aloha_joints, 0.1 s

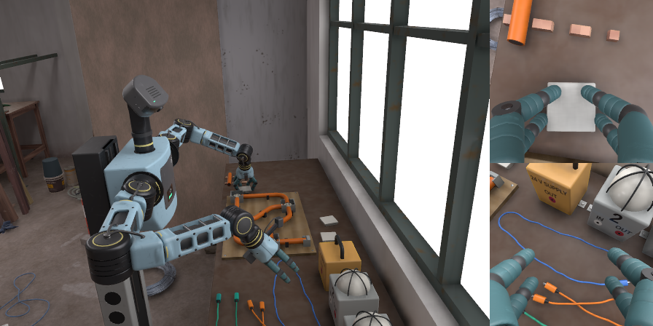R joints 72 94 -74 128 -93 53 -85, 460 -301 170, 49 28 -82, 50 -87 0, 80, tips 19 -48 131, 19 48 131, -19 48 131, -19 -48 131. L joints 74 91 -97 99 -115 75 24, 362 577 25, -5 37 -93, 99 13 0, 21, tips 19 18 131, 19 -19 131, -19 -35 131, -19 35 132. Torso joints 692. Base. Camera 391 -1237 832, -1 94 -35, 100 -1 -6
[1.296, 1.590, -1.700, 1.734, -2.015, 1.306, 0.418, 0.19, 0.019, 0.018, 0.131, 0.019, -0.019, 0.131, -0.019, -0.035, 0.131, -0.019, 0.035, 0.132, 1.249, 1.634, -1.286, 2.227, -1.631, 0.925, -1.479, 0.71, 0.019, -0.048, 0.131, 0.019, 0.048, 0.131, -0.019, 0.048, 0.131, -0.019, -0.048, 0.131, 0.692, 0.000, 0.000, 0.000]

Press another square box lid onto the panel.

[1.309, 1.605, -1.683, 1.751, -2.010, 1.334, 0.407, 0.18, 0.019, 0.018, 0.131, 0.019, -0.018, 0.131, -0.019, -0.020, 0.129, -0.019, 0.020, 0.130, 1.249, 1.634, -1.286, 2.227, -1.631, 0.924, -1.479, 0.71, 0.019, -0.048, 0.131, 0.019, 0.048, 0.131, -0.019, 0.049, 0.131, -0.019, -0.048, 0.131, 0.692, 0.000, 0.000, 0.000]
